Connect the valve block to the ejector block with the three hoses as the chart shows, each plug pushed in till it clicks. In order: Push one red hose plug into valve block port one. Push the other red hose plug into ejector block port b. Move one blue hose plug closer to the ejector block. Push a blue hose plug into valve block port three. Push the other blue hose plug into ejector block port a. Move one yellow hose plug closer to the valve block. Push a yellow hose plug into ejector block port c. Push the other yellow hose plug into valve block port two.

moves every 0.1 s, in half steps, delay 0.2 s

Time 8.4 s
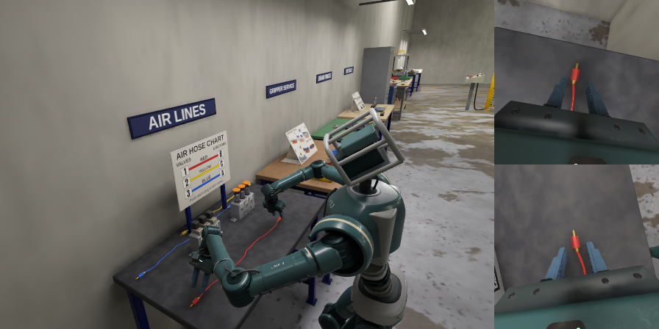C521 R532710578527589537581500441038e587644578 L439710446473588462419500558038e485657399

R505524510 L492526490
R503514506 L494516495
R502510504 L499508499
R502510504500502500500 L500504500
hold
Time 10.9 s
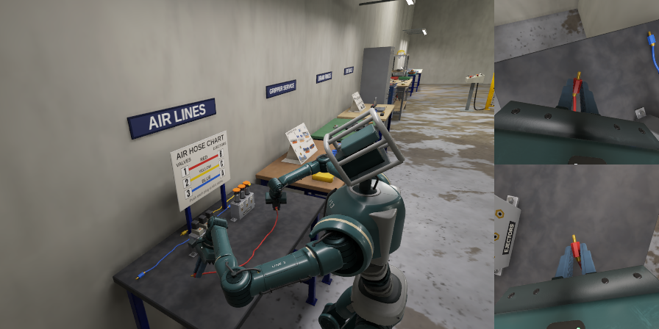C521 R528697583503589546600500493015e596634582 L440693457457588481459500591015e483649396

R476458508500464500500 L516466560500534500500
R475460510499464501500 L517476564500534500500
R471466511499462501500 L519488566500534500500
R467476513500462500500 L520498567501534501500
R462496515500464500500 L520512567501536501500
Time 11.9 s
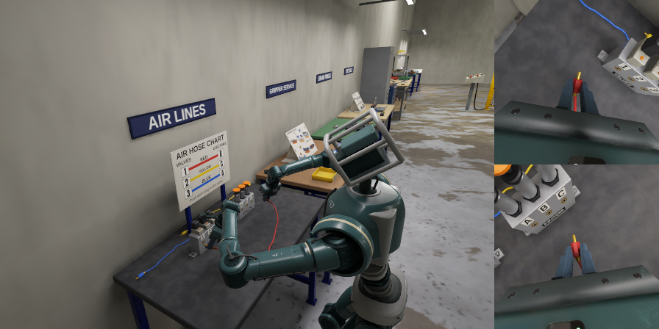C521 R514689588474589538582499558015e600632583 L449690490454588510521500598015e482649411

R478540507500462500500 L517544556501536501500
R475540510500466500500 L510542555501532501500
R469538513500472500500 L498538552500526500500
R467534516499482501500 L485532543500518500500
R465524517 L478524534
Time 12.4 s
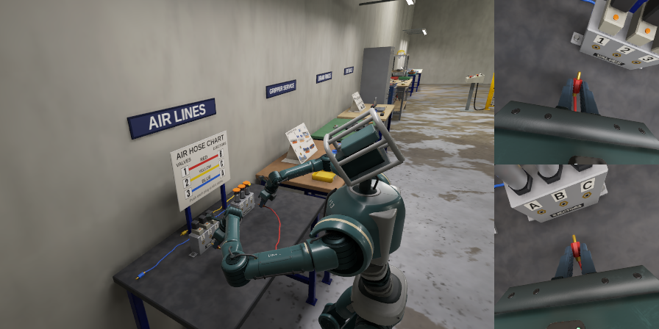C521 R507699590463589527559499581015e600637583 L453701504459588523549500587015e483654418

R468518517500498500500 L476516524
R478510512 L479508514
R490506508 L489504506
R497500503 L496500502
hold
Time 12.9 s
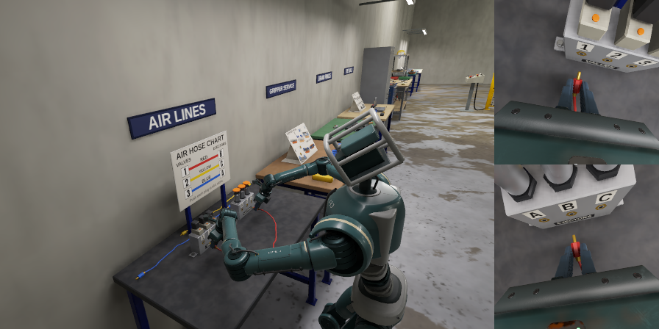C521 R500705594462589525554500584015e594640581 L447706511461588525554500584015e484655424

hold
L510522495
L515544492
L507554495e504516498
L492550503
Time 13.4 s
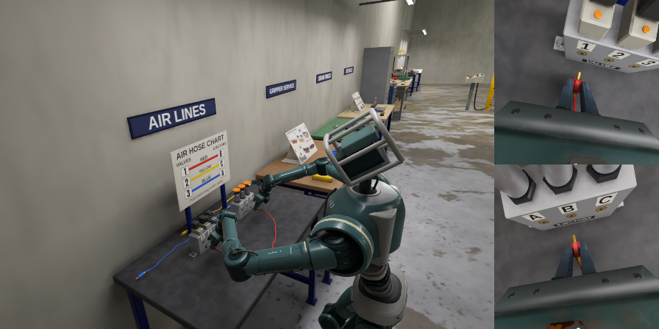C521 R500704594462589525554500584015e594640581 L449710510460588525554500584015e484657423

L489536506
L493522505
L496516502
hold
hold
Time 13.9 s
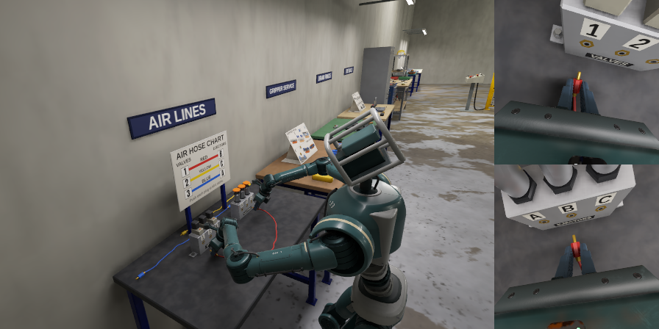C521 R500704594462589525554500584015e594640581 L448717511461588526554500584015e485659424

L497514500499500499511
hold
hold
hold
hold
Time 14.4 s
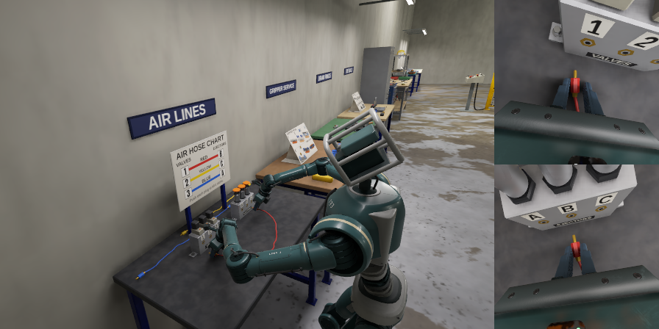C521 R500705594462589525554500584015e594640581 L447718511461589525554500584026e485660425

hold
L500502500501500501474
hold
L500502500500500500500
hold
L500498503
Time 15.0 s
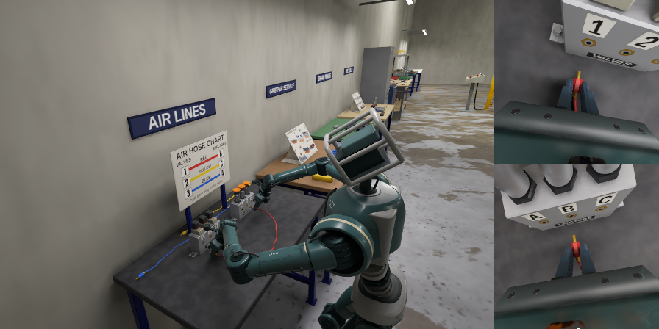C521 R500704594462589525554500584015e594640581 L447718511460588525554500584015e485660425

L500476503
L499452501499500499500
L494444500
L492452500
L492472503
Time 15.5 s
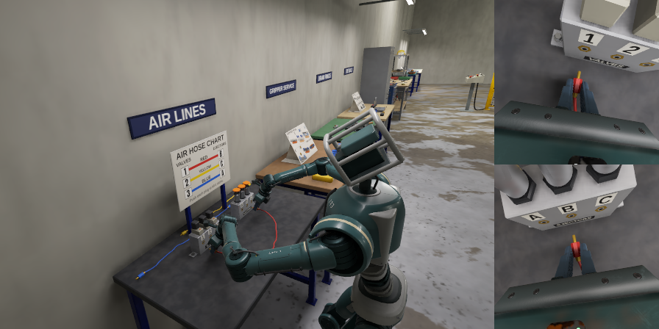C521 R500704594462589525554500584015e594640581 L447711511461589525554500584015e484656425

L492486503
L494496503
hold
hold
hold
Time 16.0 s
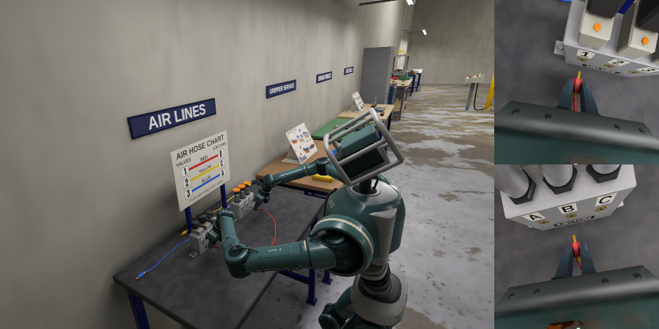C521 R500704594462589525554500584015e594640581 L445707512461589525554500584015e484654426

R492496509 L501500499500502500500
R482494516500502500500 L500500500
R477496520 L490500505
R477500517 L482500511
R481500512501500501500 L481498512
R483500509 L485498511
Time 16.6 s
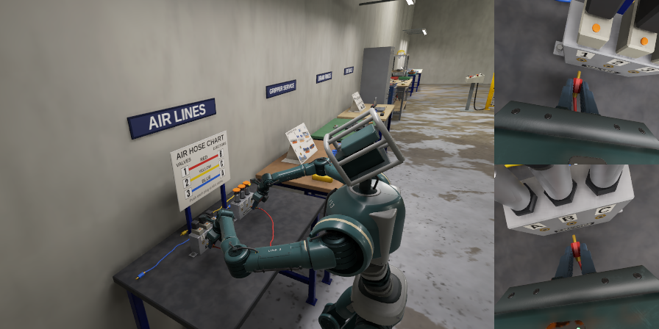C521 R496704597462589525555500583015e590640580 L444707513462589525554500584015e484654427

R489500509 L488498508
R490500508 L489500509
R490500505 L490500508
R490500505 L492498506
hold
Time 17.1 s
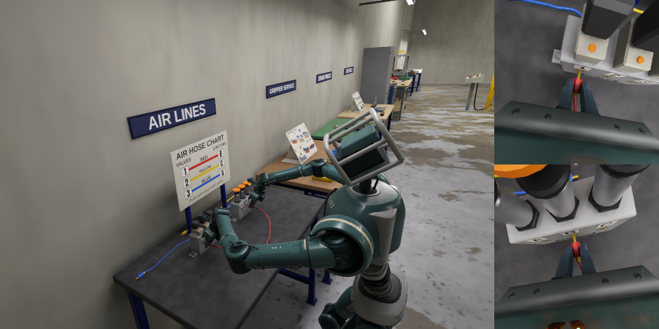C521 R493704600462589526555500583015e587641578 L440707515461589525554500584015e485654430

hold
hold
R489500506 L490500508
R479500511 L481500512
R471500517 L473500518
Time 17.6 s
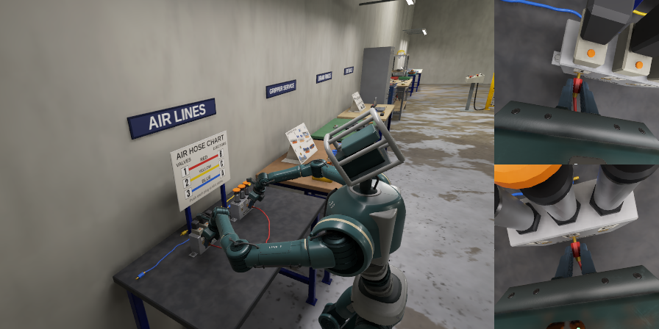C521 R492704600462589526555499583015e586641578 L440707515462589524554500584015e485654431

R470502518 L470500521
R470502518 L470500521
hold
R485500508 L485500511
R494500503 L494500503
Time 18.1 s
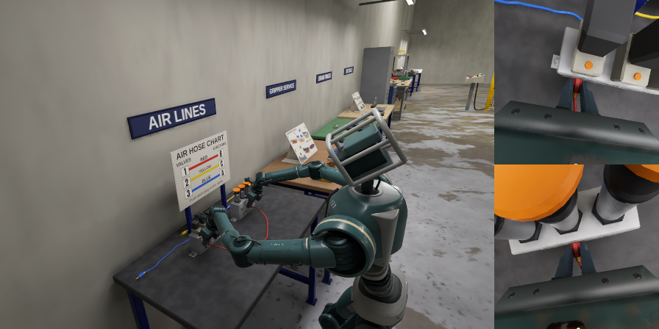C521 R490704602464590525555499583015e582642575 L438707517464590523554500584015e486653436

R499500499 L500500500
R503500497 L504500498
R503500497 L504498498
L504498498
hold
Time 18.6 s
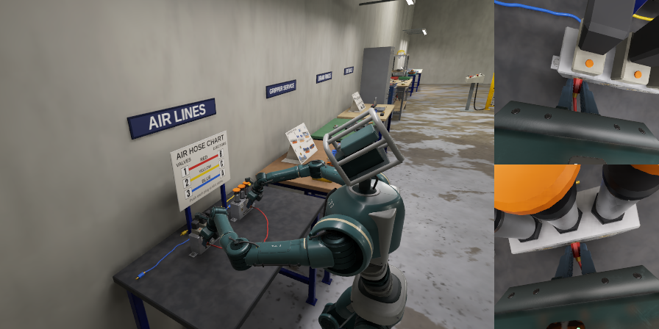C521 R490704602462589526555499583015e584642577 L438707517461589525554500584015e485654433

hold
R503500497500500500523 L504498498499500499523
hold
R503498497
hold
R500500500
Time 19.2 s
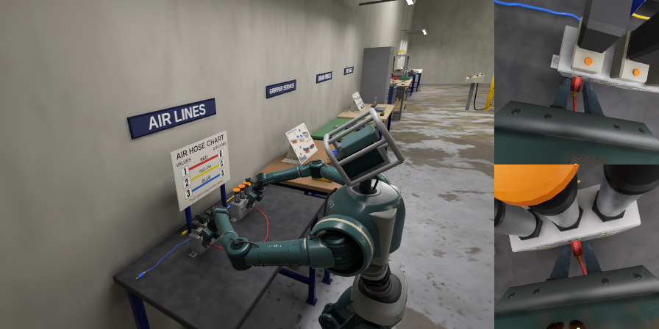C521 R491704601462589526555499583035e585642577 L439706516462589525554500584034e485653433

hold
R504490498 L505490494
R511472494 L512470487
R521448486e525466514 L513452471501496501500
R529430480 L510446453503486500500
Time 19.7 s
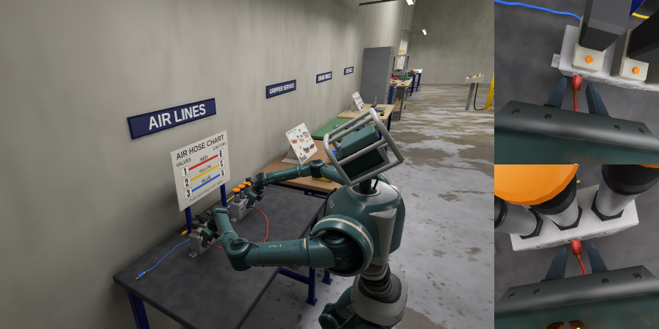C521 R492701600462589526555499583038e586640578 L440704515462589524554500584038e484652431

R536420478 L501456436501474499500
R540418477 L494472430500466497500
R537426480 L489484428500464497500
R530436482 L486486426500462497500
R525452485 L486486426501462499500
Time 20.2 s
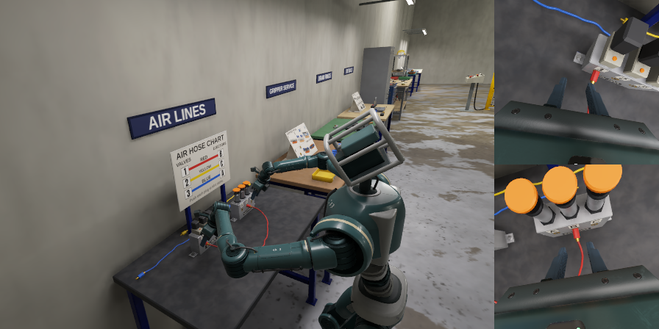C521 R501682595461588526555500583038e597630582 L440694499458589516534499594038e482649418

R519466488 L486488423501462499500
R511480494 L486490426500462497500
L485490424500462497500
R500498500 L485492424500462497500
L483496423499462499500
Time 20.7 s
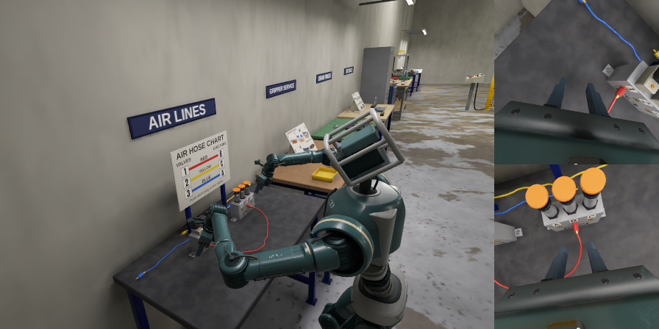C521 R505674592461589526555500583038e601627583 L436691480456590502500498600038e482648407

L484498426499462499500
L482500427501462499500
L479504427501462499500
L478508426500462497500
L478508426499462499500e504494474
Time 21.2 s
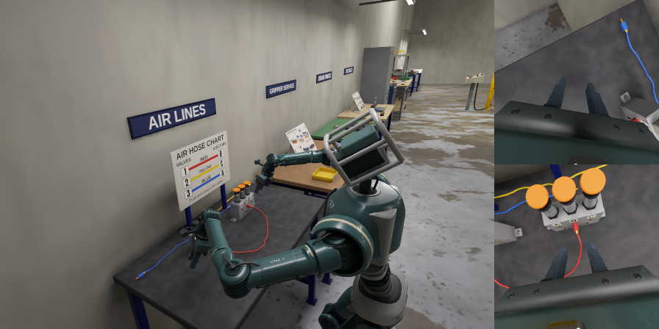C521 R505674592462589526555500583038e601627583 L432690460459590487466498594038e483648398

L478510429500462500500
L478510429501464499500
L478514429501464499500
L477514430501462499500
L477516430499462499500
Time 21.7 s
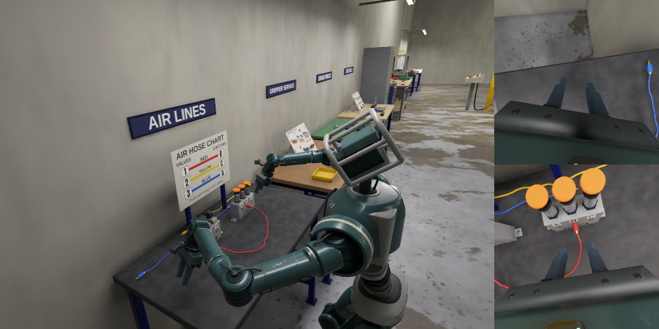C521 R505674592462589526555500583038e601627583 L426693441467591475437498578038e484647392

L477518433499462499500
L477520433501462499500
L477518433501462499500
L477518433500464500500
L476520435500464500500
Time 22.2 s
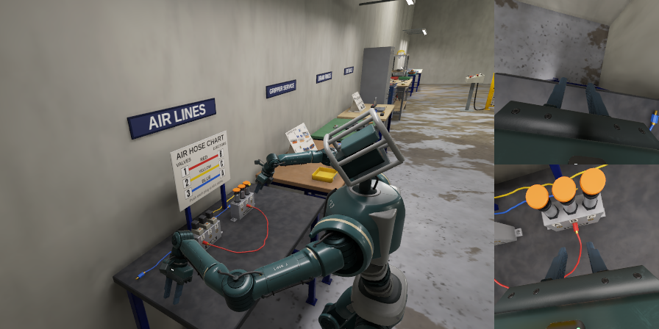C521 R505674592462589526555500583038e601627583 L420698423479591465414500551038e485648390

L474522436500462500500
L476522440501466499500
L481518450500470500500
L485514460500476500500
L489508474500484500500
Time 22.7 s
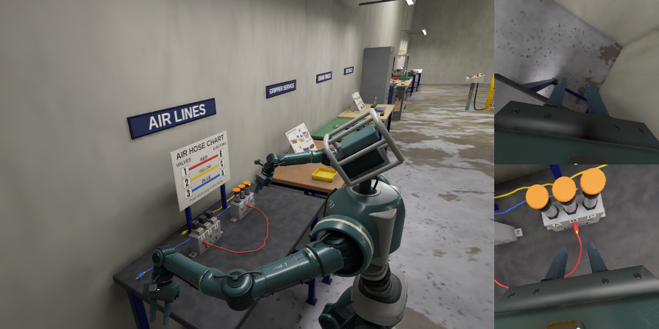C521 R505674592462589526555500583038e601627583 L414703407492592461402501522038e484649392

L492504485500492500500
L495502493
hold
hold
hold
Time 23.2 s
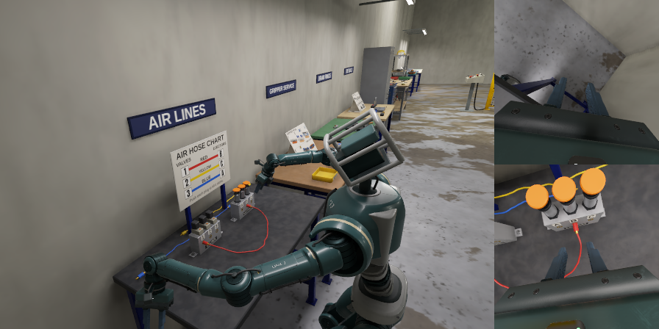C521 R505674592462589526555500583038e601627583 L413705403495592460401501514038e484649395

B501502496
B505507486
B511514471
B517521457
L499502501 B523526445
B526530437
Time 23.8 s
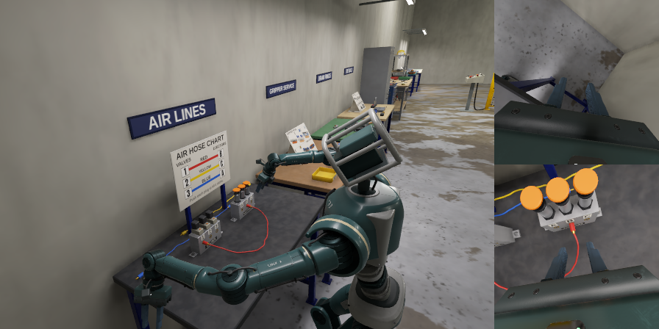C521 R508674595463589528560500580038e604627580 L406704412493592461402500520038e473649401

B529532431
B529533429
B528531432
B525529438
B521524448
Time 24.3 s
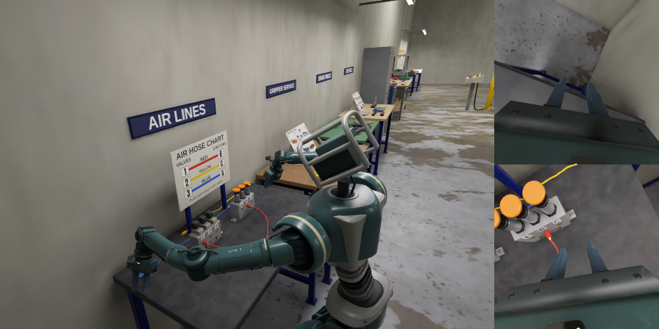C521 R523674609471589536577500564038e613627571 L381705455484592463409501542038e443649429

B515519460
B509511476
B504504490
hold
hold
